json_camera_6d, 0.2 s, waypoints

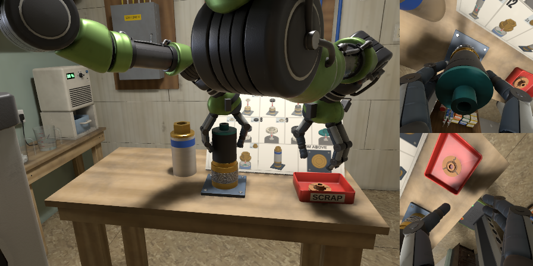R 275 57 626, 5 96 29, 51 22 -83, 59, tips 0 -39 145, 12 38 146, -12 38 146. L 70 31 744, 5 95 29, 99 -9 14, 69, tips 0 43 145, 12 -44 147, -12 -43 147. Base. Camera 1177, -4 -96 -29
{"right": {"position": [0.275, 0.057, 0.626], "rotation": [0.858, -0.185, 0.479, 0.512, 0.224, -0.829], "gripper": 0.059, "thumb": [0.000, -0.039, 0.145], "index": [0.012, 0.038, 0.146], "middle": [-0.012, 0.038, 0.146]}, "left": {"position": [0.070, 0.031, 0.744], "rotation": [-0.163, -0.284, 0.945, 0.986, -0.093, 0.142], "gripper": 0.069, "thumb": [0.000, 0.043, 0.145], "index": [0.012, -0.044, 0.147], "middle": [-0.012, -0.043, 0.147]}, "base": [0.000, 0.000, 0.000]}

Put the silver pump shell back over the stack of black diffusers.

{"right": {"position": [0.275, 0.057, 0.626], "rotation": [0.862, -0.183, 0.472, 0.504, 0.227, -0.833], "gripper": 0.060, "thumb": [0.000, -0.039, 0.145], "index": [0.012, 0.037, 0.146], "middle": [-0.012, 0.038, 0.146]}, "left": {"position": [0.068, -0.017, 0.730], "rotation": [-0.160, -0.281, 0.946, 0.986, -0.085, 0.141], "gripper": 0.092, "thumb": [0.000, 0.056, 0.145], "index": [0.012, -0.054, 0.147], "middle": [-0.012, -0.054, 0.147]}, "base": [0.000, 0.000, 0.000]}
